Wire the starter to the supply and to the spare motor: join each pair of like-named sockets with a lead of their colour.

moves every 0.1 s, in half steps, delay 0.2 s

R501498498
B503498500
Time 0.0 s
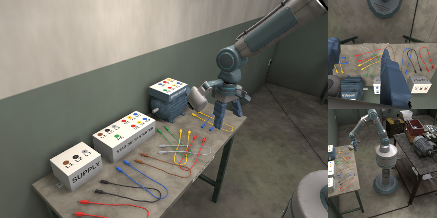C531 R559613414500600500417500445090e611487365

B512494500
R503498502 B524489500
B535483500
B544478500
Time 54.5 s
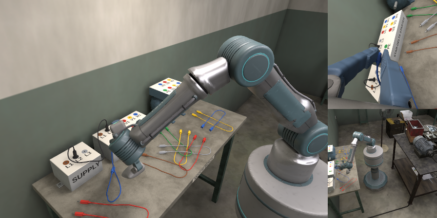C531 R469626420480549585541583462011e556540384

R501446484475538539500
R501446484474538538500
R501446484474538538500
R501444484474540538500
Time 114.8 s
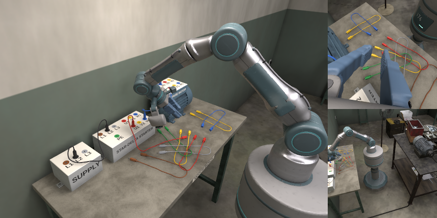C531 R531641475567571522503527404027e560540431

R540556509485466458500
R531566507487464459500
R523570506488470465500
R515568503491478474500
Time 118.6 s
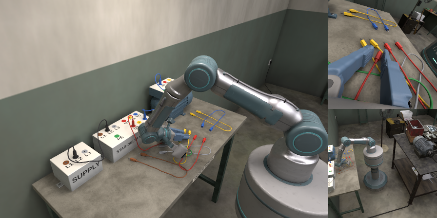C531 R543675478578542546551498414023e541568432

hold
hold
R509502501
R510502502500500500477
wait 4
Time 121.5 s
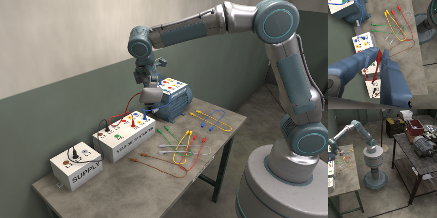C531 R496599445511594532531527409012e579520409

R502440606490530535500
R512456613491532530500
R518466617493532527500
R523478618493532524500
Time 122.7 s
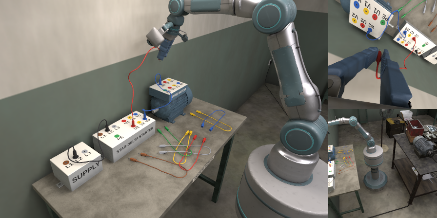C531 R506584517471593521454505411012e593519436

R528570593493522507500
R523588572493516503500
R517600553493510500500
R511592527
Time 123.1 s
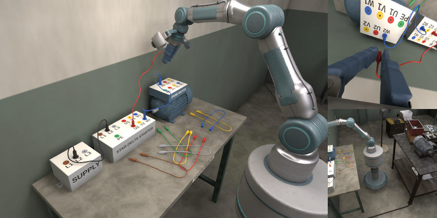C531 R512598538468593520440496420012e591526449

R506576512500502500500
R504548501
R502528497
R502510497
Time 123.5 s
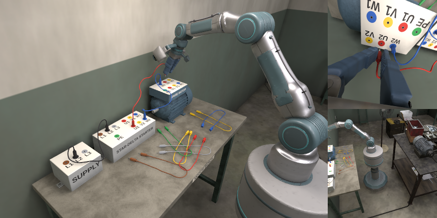C531 R514617544469593518437494422012e589533457

hold
hold
hold
hold
hold
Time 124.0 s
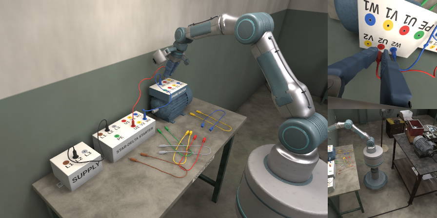C531 R514619544469593519437495422012e588534458

hold
R500496497
hold
hold
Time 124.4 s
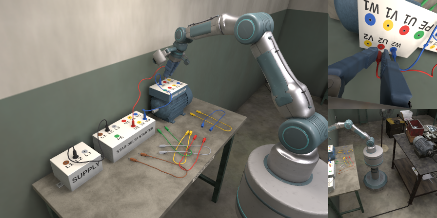C531 R514619544469593519437495422012e588534458

hold
hold
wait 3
R500504497499500502500
R497510498
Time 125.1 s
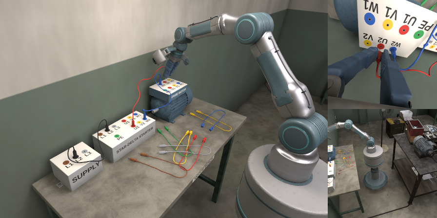C531 R513619544469593519437495422012e588534458

R498512499499500502500
R501508498
R504508498
R502508497
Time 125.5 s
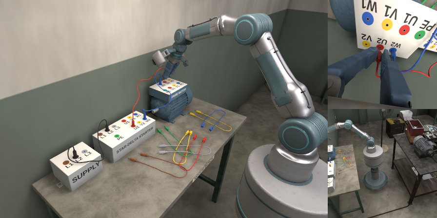C531 R513621544468593518437493422012e588535459

R501510498
R501508498
hold
R504500498
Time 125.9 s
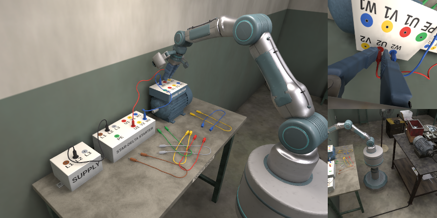C531 R513624544468593518437493422012e588535459

hold
hold
hold
hold
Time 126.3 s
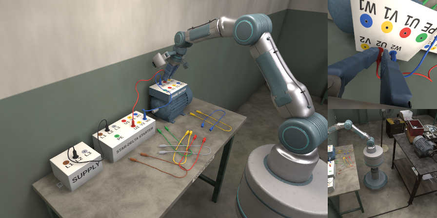C531 R513624543468593518437493422011e588535459

hold
R503506500
R503514500
R501518498
R501518498
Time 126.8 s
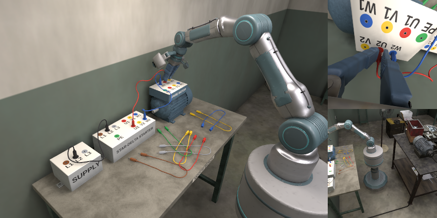C531 R513624543468593518437493422011e588535459

R502524497
R504530498498500499500
R501526498
R501520498
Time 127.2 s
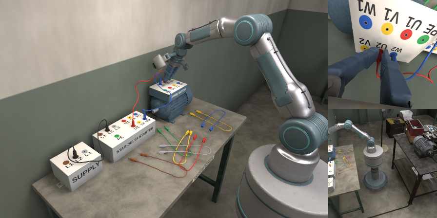C531 R513626543467593519437494422011e587536460

R501512498
R500504500
R500498500
R500496500
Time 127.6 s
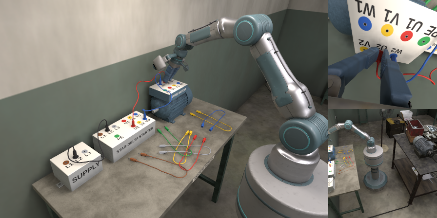C531 R513627543467592519437494422011e587535460

hold
hold
R502496497
hold
hold
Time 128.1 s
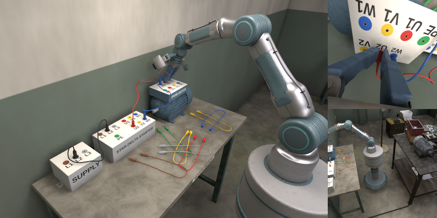C531 R513627543468593518437493422011e587536460

hold
R501496498500500500510
R501496498500500500508
hold
hold
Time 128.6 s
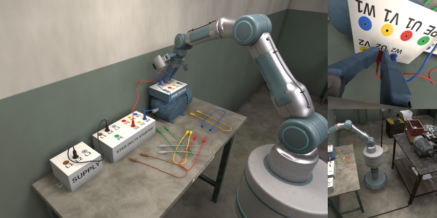C531 R513627543468593518437493422018e588535459

R503496500
R501490498
R501480496
R505468493
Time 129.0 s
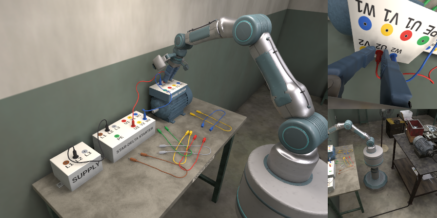C531 R513626543468593518437493422019e587535459

R507454493
R512438494
R512430486
R508436471502496497500
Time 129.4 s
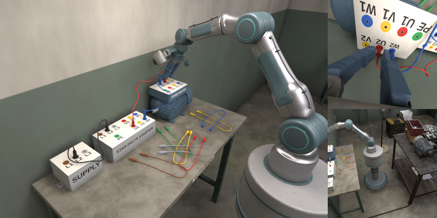C531 R514619542468593518437493422019e589533458

R498450450507488490500
R483466423516476477500
R476480405524466468508
R474490404527460465500
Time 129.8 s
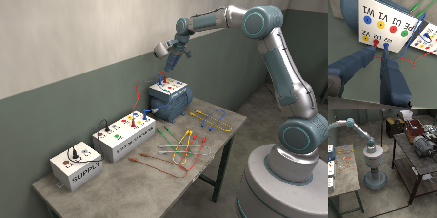C531 R514607535472594520442499419019e591527451

R477496414525460464500
R478500424528462463500
R478502426530462465500
R480502427528462466500
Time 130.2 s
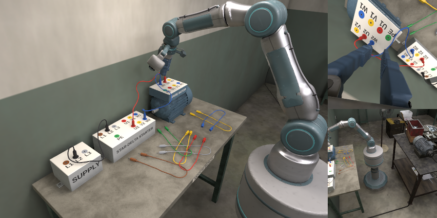C531 R508605516489594533471529409027e588522438

R481504433528462466500
R482506439530460467500
R481506440529460469500
R482506441529460469500
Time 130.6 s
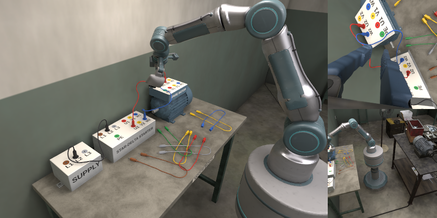C531 R503607501500586552508552415027e583521427

R481508443531460470500
R481510443531460470500
R481512443531460473500
R480514445531458473500
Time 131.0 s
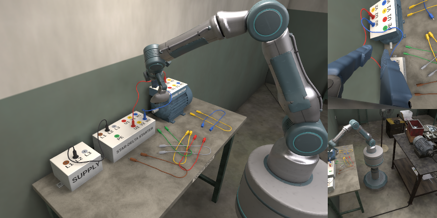C531 R498609489500571570544563436027e580521419

R480514445531458473500
R479516446530458475500
R479518446530456475500
R479520446530456475500
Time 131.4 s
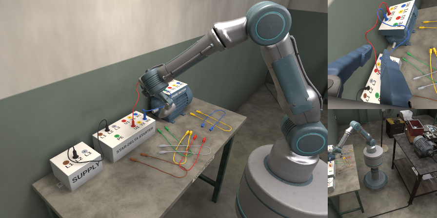C531 R493612477489554583573561469027e577521411

R478524444529456476500
R478530444528454478500
R478534444528454478500
R478538441526452477500
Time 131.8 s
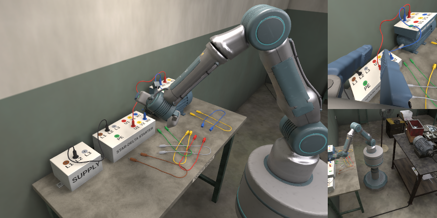C531 R487617465469539587587548509027e573523406

R476546440526452477500
R477556442523450477500
R479568446520450478500
R482582449518448478500
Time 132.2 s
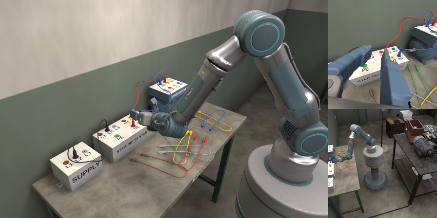C531 R482627453446530578584527547027e568527402

R484598453516450477500
R487612462513452478500
R491614474508458479500
R499600487503472485500
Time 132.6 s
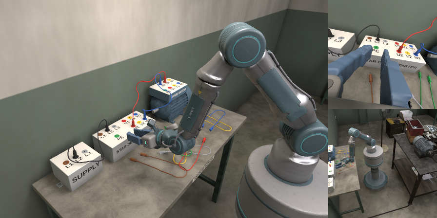C531 R477646442425532558563506577027e559535403

R502574494501484491500
R504546498
R503522500
R502506501
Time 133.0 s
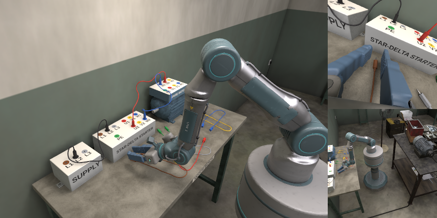C531 R476666439419539545548498588027e548548408

hold
hold
hold
hold
hold
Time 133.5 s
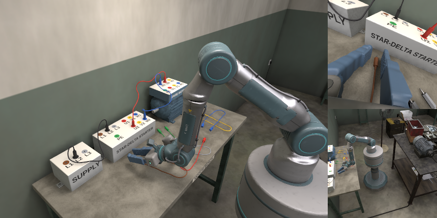C531 R476668439419539545548498588027e546550409

hold
R504496501
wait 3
R503512500500498500495
R502526501500496500500
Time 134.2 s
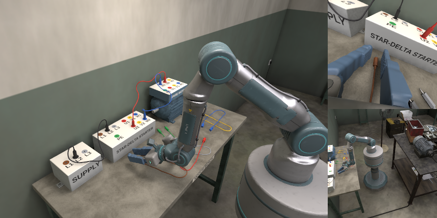C531 R476668439419539545548498588027e546550409

R502528501
R503522500
R504512498
R503508500
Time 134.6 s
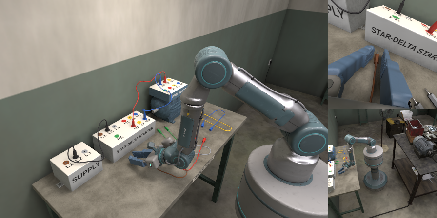C531 R476673440419539543546498589022e544554410

hold
R503500500
hold
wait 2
R503500500498500499478
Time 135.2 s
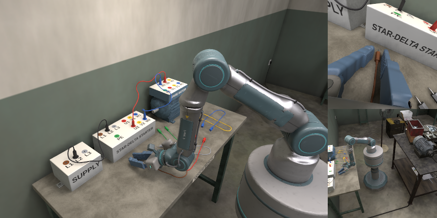C531 R476675439419539543546498589022e542556410

hold
hold
hold
R502502501
hold
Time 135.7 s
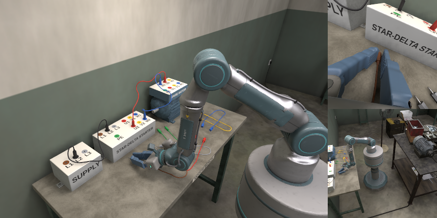C531 R476675439419539543546499589011e542556410

hold
hold
R503486500
R504458501500502503500
R513422499497512508500
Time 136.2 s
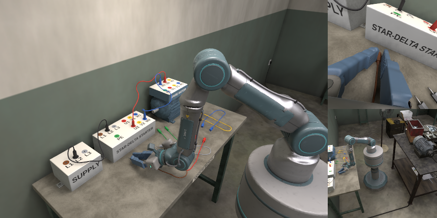C531 R476675439419539543546499589011e542556410

R531394497491528516500
R548382494487540522500
R563388493483546525500
R573398493480548525500
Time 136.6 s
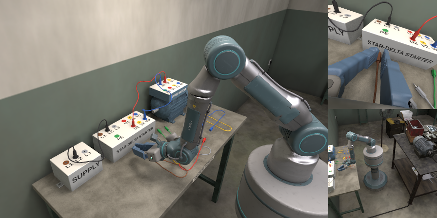C531 R480658439422535552557507582011e550545406

R575410491479548527500
R573420490478548528500
R569428492476548527500
R565432491475548529500
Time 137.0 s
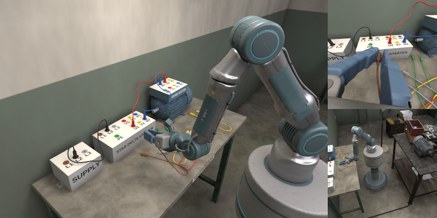C531 R495637437437531571578530556011e565529396

R559438492474546531500
R555442492474544531500
R549444493471542531500
R546446493471542531500
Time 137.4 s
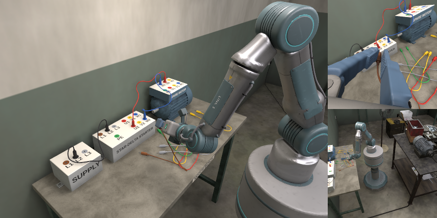C531 R508624435456534583581555520011e579520391

R543448491468542532500
R540450491468540532500
R537450492469540530500
R533452494468540529500
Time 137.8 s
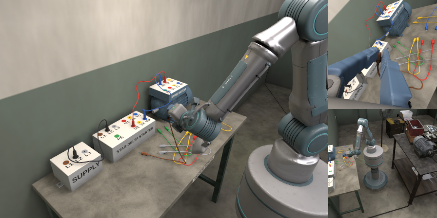C531 R517613434473545585566573483011e593513393

R530452492467540530500
R529450493467538530500
R529450493468538529500
R525450493468538529500
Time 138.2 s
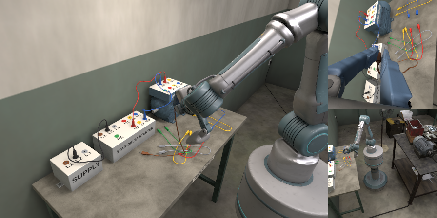C531 R524604432485560578539576449011e606509397

R523450492467538530500
R520446492465536529500
R520444492465536529500
R516442491465536529500
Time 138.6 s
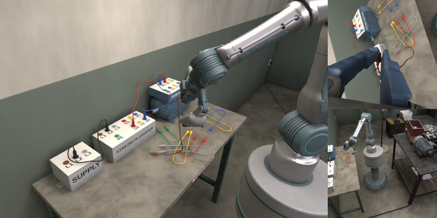C531 R529593430490576565505565424011e619506400

R513440492465536529500
R512436494465534529500
R512432494466534532500
R509424494466534532500
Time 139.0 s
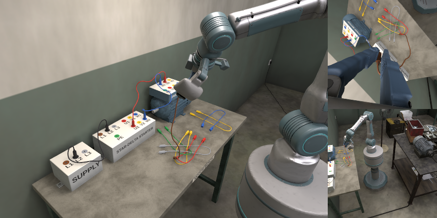C531 R531581429486588546470540413011e631506402

R506418495466532532500
R503418495468528529500
R502424497476520524500
R500440497487512515500
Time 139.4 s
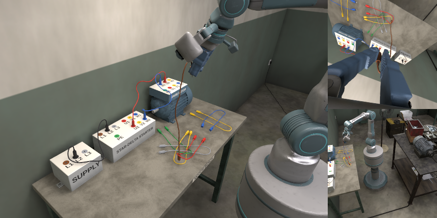C531 R533565427473593527444508418011e642507401

R501460498495506507500
R501478498
hold
hold
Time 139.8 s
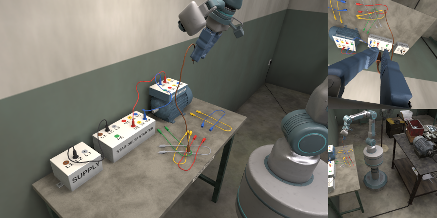C531 R532554427466592521437495423011e646507399

hold
hold
hold
hold
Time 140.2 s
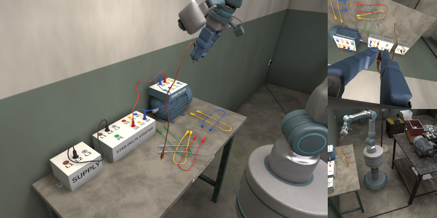C531 R532554427467592521437495423011e646507399

hold
hold
hold
hold
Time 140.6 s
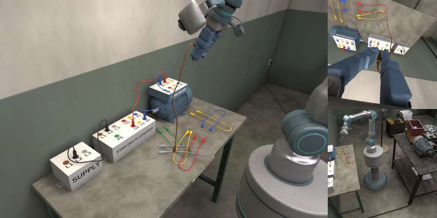C531 R532554427467592521437495423011e646507399

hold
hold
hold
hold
